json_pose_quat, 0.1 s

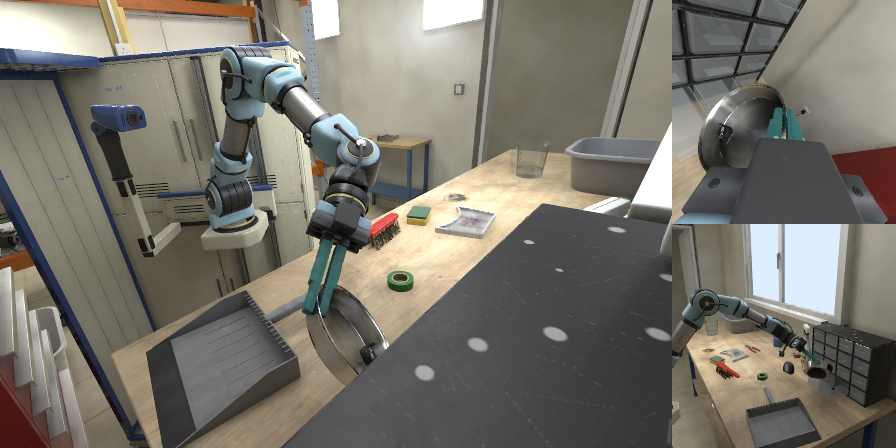R 477 -752 208, -28 -82 -50, -88 1 48, 5. Camera 524 -1070 457, -4 91 -41, 100 1 -8
{"arm": {"position": [0.477, -0.752, 0.208], "rotation": [0.472, 0.686, -0.529, 0.163], "gripper": 0.005}}

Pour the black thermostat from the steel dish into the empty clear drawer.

{"arm": {"position": [0.500, -0.758, 0.212], "rotation": [0.511, 0.695, -0.494, 0.106], "gripper": 0.000}}
